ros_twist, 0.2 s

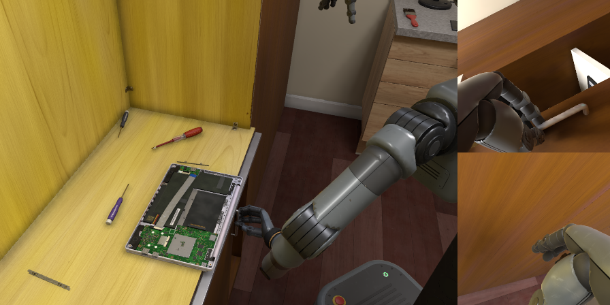R 533 32 1158, 0 0 -100, 100 0 0, 96, tips 17 -13 122, 29 106 124, 6 107 125, -18 107 121. L 403 406 573, 73 64 -24, -66 75 -1, 2, tips 17 -42 123, 25 -60 126, 6 -61 126, -14 -60 122. Camera -317 909 1582, 66 -41 -63, -50 -87 4

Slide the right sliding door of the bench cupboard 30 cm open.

right_twist: {linear: {x: 0.000, y: -0.001, z: 0.000}, angular: {x: 0.00, y: 0.00, z: 0.00}}
right_gripper: {position: 0.096}
right_thumb: {thumb_x: 0.000, thumb_y: 0.000, thumb_z: 0.000}
right_index: {index_x: 0.000, index_y: 0.000, index_z: 0.000}
right_middle: {middle_x: 0.000, middle_y: 0.000, middle_z: 0.000}
right_ring: {ring_x: 0.000, ring_y: 0.000, ring_z: 0.000}
left_twist: {linear: {x: -0.143, y: 0.141, z: 0.000}, angular: {x: 0.00, y: 0.00, z: 0.00}}
left_gripper: {position: 0.000}
left_thumb: {thumb_x: 0.000, thumb_y: 0.000, thumb_z: 0.000}
left_index: {index_x: 0.000, index_y: 0.000, index_z: 0.000}
left_middle: {middle_x: 0.000, middle_y: 0.000, middle_z: 0.000}
left_ring: {ring_x: 0.000, ring_y: 0.000, ring_z: 0.000}
